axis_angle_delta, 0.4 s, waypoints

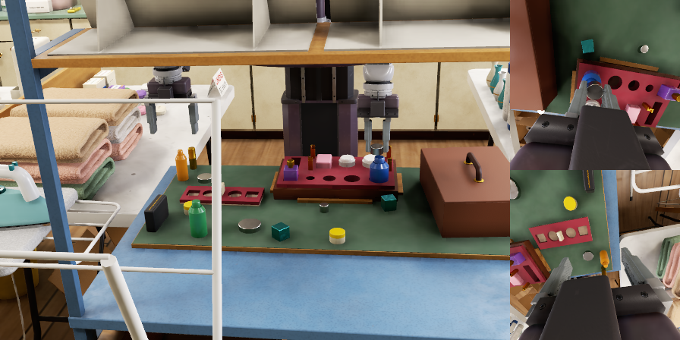R 471 -308 192, 0 0 -100, 0 -100 0, 94. L 448 182 139, 18 0 -98, 0 -100 0, 30. Base. Camera 1955 171 750, -90 -17 -40, -16 98 -6

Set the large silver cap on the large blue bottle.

right position: 0.0 0.0 0.0; rotation: -0.46 -0.89 0.05 0.1
left position: -0.2 0.7 -0.2; rotation: 0.59 0.77 -0.26 0.1; gripper: 2.0
base: 0.0 0.0 0.0
